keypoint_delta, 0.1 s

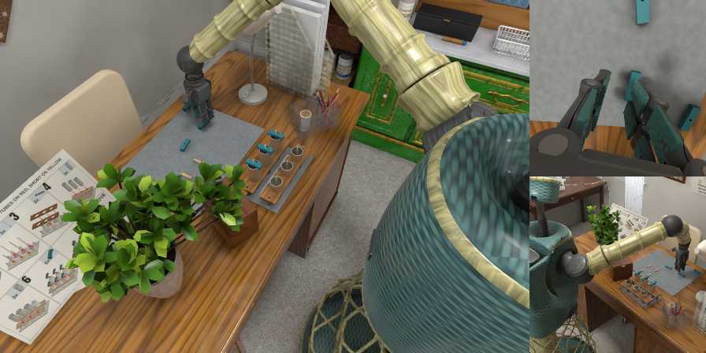R -248 854 924, 1 100 0, -75 1 66, 30. Base. Camera 942, -2 80 59, 100 3 0

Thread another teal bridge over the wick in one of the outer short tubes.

R486519518502500504497499498 B500500500
